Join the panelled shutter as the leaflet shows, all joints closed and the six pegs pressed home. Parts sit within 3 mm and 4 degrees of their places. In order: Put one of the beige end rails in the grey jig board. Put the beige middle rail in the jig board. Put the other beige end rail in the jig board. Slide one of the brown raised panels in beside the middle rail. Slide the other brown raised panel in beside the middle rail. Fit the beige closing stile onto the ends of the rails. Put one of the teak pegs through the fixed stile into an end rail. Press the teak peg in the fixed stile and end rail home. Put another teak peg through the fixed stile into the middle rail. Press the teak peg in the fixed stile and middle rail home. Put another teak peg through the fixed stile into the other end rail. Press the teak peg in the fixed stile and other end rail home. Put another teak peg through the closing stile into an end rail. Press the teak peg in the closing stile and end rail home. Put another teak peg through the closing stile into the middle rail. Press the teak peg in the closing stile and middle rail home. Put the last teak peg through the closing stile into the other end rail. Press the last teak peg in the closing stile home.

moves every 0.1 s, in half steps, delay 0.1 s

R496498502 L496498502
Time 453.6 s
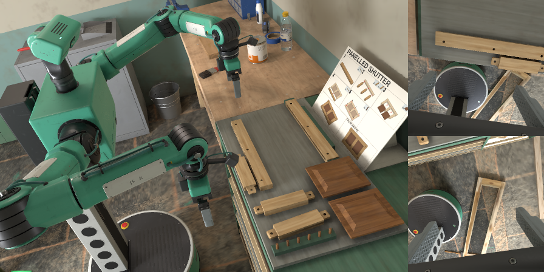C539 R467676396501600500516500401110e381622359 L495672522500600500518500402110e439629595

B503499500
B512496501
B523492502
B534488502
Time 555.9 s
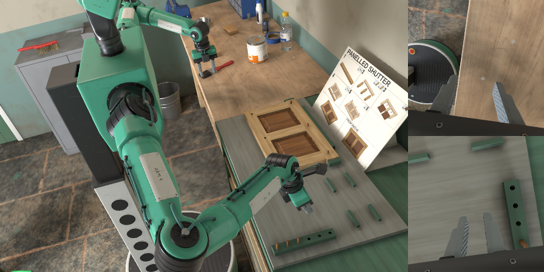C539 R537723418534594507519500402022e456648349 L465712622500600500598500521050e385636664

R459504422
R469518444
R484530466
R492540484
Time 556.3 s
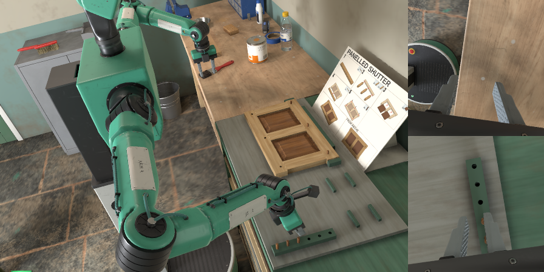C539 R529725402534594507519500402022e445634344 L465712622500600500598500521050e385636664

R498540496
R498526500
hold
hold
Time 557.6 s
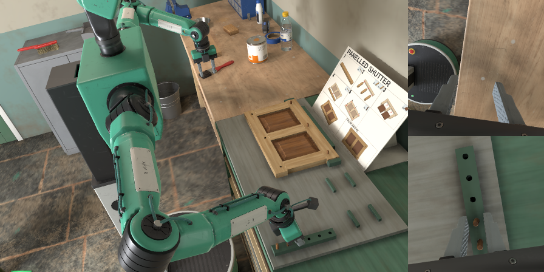C539 R528733400534594507519500402022e446637345 L465712622500600500598500521050e385636664

hold
hold
R498490500
R498474500
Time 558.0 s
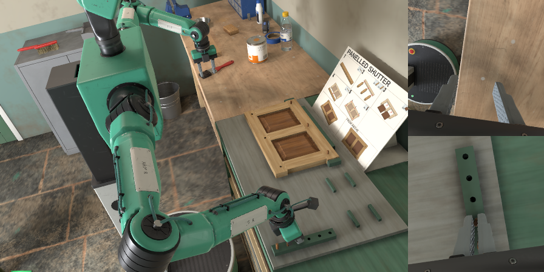C539 R528732400534594507519501402006e446637345 L465712622500600500598500521050e385636664

R498460502
R496454506
R496454520
R494460542
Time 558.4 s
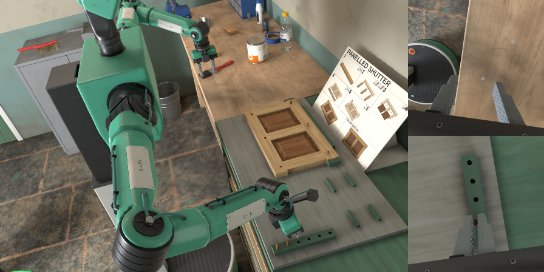C539 R528724401534594507519500402006e444633344 L465712622500600500598500521050e385636664

R491472566
R489488588
R489498600
R487500604e560572525
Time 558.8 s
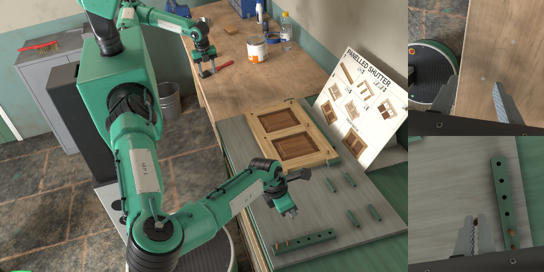C539 R526719414534594507519501402006e448639345 L465712622500600500598500521050e386636664

R487500602e566570533
R487500602
R485500602
R487500602
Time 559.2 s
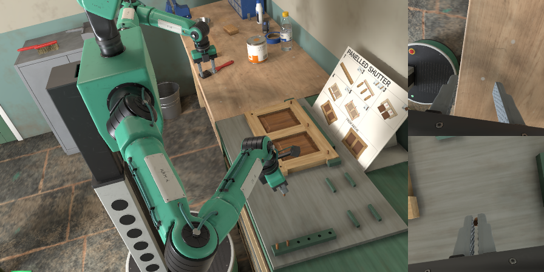C539 R524720440533594507519500402006e462655352 L465712622500600500598500521050e385636664

R487500604
R487500602
R485502602
R485502602
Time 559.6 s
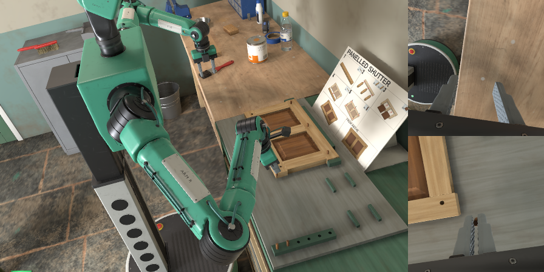C539 R522720463533594507519500402006e478672367 L465712622500600500598500521050e385636664

R487500602e561550597
R487500602e559542601
R487500602
R485500602
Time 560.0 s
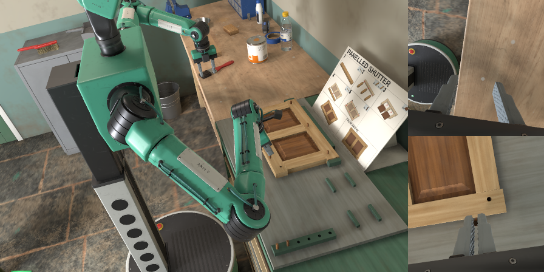C539 R519721485533594507519500402006e491684388 L465712622500600500598500521050e385636664

R485500602
R485500602
R487500600e527516608
R487500598e523510604
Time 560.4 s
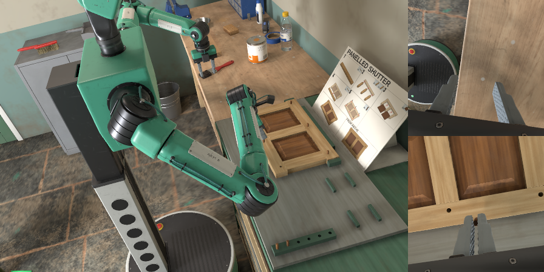C539 R517721509533594507519500402006e500692412 L465712622500600500598500521050e385636664

R487500600e515508606
R487500602e509508608
R487498600e505502604
R485500600e501498602
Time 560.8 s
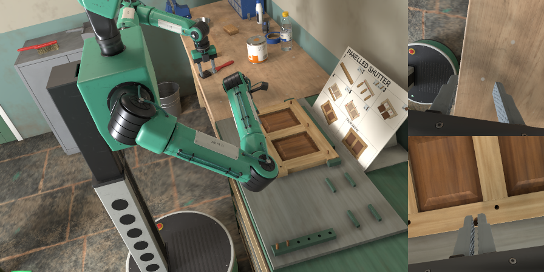C539 R515722531533594506519500402006e503694435 L465712622500600500598500521050e385636664

R485500600
R487500598
R489498588
R491498572
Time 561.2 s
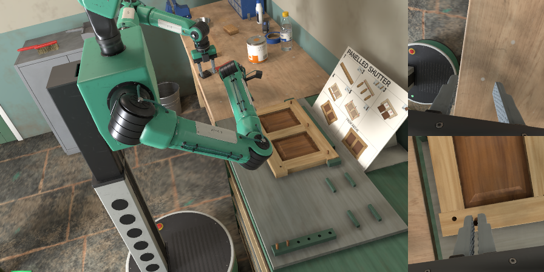C539 R512722554533594506519500402006e503693458 L465712622500600500598500521050e385636664

R493498546
R496498518
hold
hold
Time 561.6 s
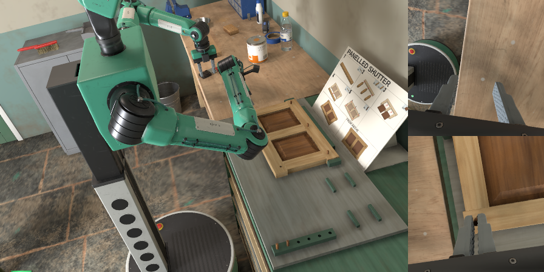C539 R511722562533594507519500402006e501692468 L465712622500600500598500521050e385636664

hold
hold
hold
R496498496
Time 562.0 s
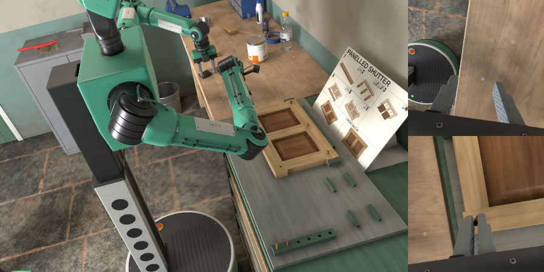C539 R511722562533594507519501402006e501692468 L465712622500600500598500521050e385636664

hold
hold
hold
R500516496
R500530496498500498500e498504498
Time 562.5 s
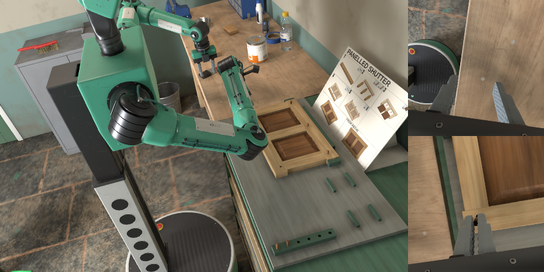C539 R511722562533594507519501402006e501692468 L465712622500600500598500521050e385636664

R500530496
R500522498
R498524498
R498524498502500500516
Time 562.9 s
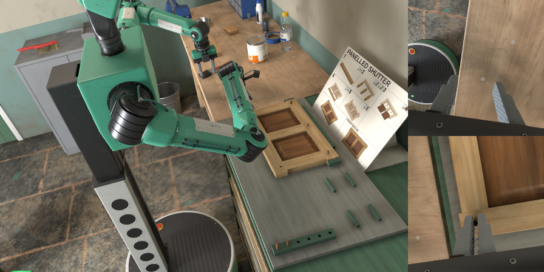C539 R511728562534594506519499402006e500693467 L465712622500600500598500521050e385636664

R500516496
R500504496500500500500
R498498498
R498496498
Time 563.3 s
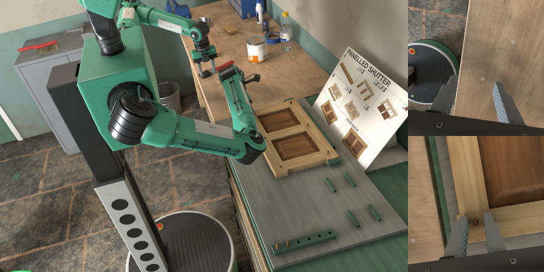C539 R512732562534594506519500402022e499695466 L465712622500600500598500521050e385636664

R498488496
R500480490
R500482480
R498492472
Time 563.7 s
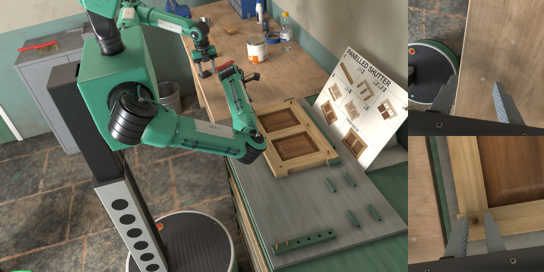C539 R511730561534594506519500402022e499694466 L465712622500600500598500521050e385636664

R498504480
R498514492
R500524500
R504530500
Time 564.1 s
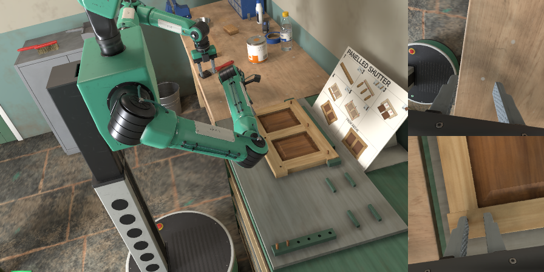C539 R511731558534594507519500402022e500696463 L465712622500600500598500521050e385636664

R504530496
R502526496
R500508498e504494506
R498490500
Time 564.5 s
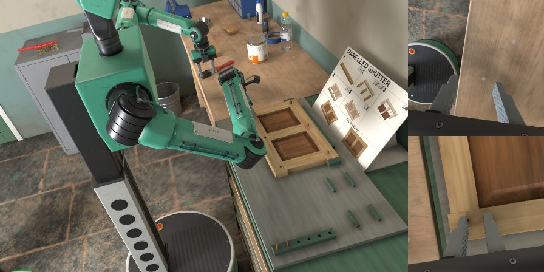C539 R512731558535593508519501402022e499696462 L465711622501600500598499521050e386636664

R496486514
R494492524
R494508514
R498520504
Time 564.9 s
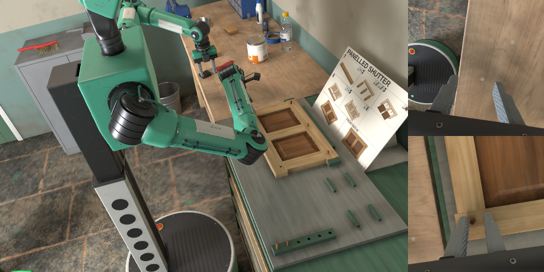C539 R511730561534594506519500402022e500694466 L466712622500600500598500521050e385636664

R502518498
R502508498
hold
hold
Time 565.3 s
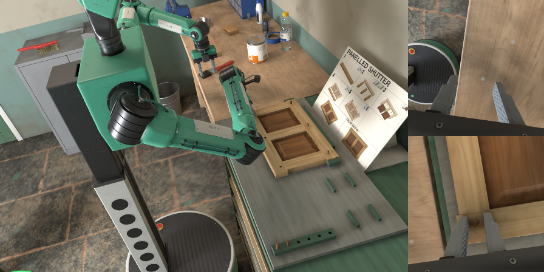C539 R512734562534594506519500402022e499695467 L465712622500600500598500521050e385636664

R496498498500500500478
R498498496
hold
hold
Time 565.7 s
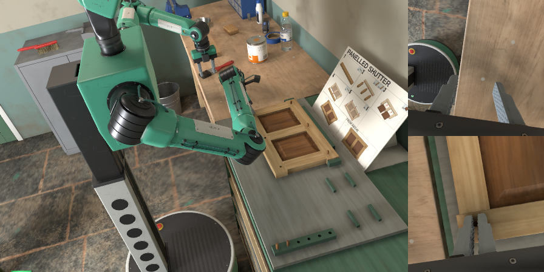C539 R511734562534594506519500402007e498695467 L465712622500600500598500521050e385636664

hold
R498496498
R498492498
hold
hold
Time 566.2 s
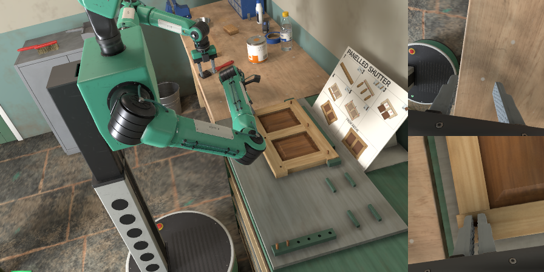C539 R511733562534594506519499402006e499695467 L465712622500600500598500521050e385636664

hold
R500498498
R500500498500500500516
R498500498
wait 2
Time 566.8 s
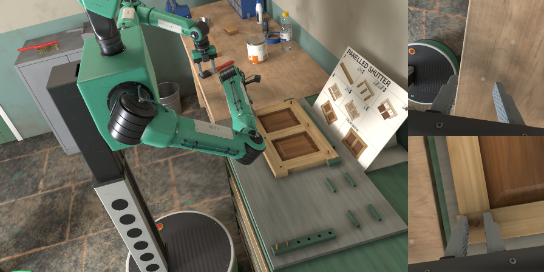C539 R512734562533594506519500402022e498695467 L465712622500600500598500521050e385636664

hold
hold
R500470494
R500446488
R502450470e520484480
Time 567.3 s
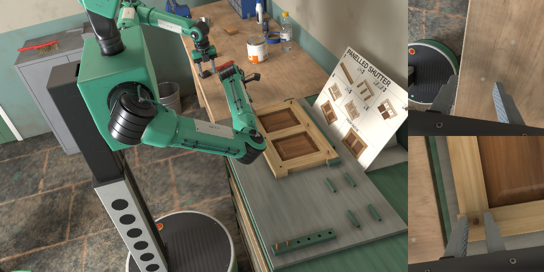C539 R512729562534594506519500402022e499695467 L465712622500600500598500521050e385636664

R501470446e519492456
R503484418
R505494400
R505498392
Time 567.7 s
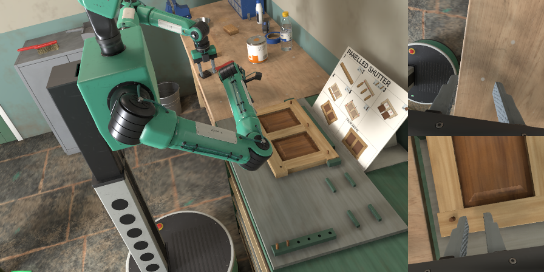C539 R512724548534594506519500402022e503693457 L465712622500600500598500521050e385636664

R505500390e503502396
R505500390e499496392
R505498392500500500500e493494394
R505498392e487492392
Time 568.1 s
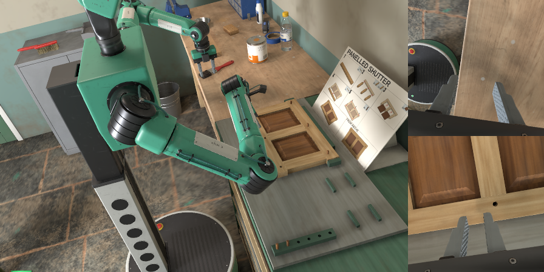C539 R514724524534594507519500402022e503694434 L465712622500600500598500521050e385636664

R505500390e483486390
R505500390
R505498390
R505498390
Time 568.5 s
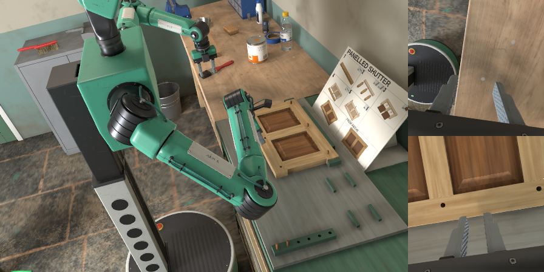C539 R515723501534594507520500402022e498692409 L465712622500600500598500521050e385636664

R505498390
R505498392e453454391
R507498392e449444393
R507500390e441438397
